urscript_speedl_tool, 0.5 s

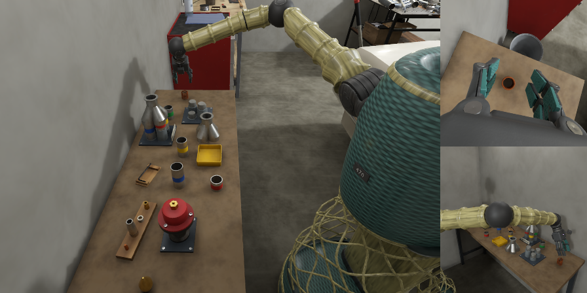R -206 614 1315, -3 88 47, 100 -1 7, 65. Camera 735, 0 64 76, 100 0 0

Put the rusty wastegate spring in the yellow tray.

speedl(in_tool([-0.029, 0.001, 0.046, 0.02, 0.02, 0.00]), a=5)
rq_move(108)
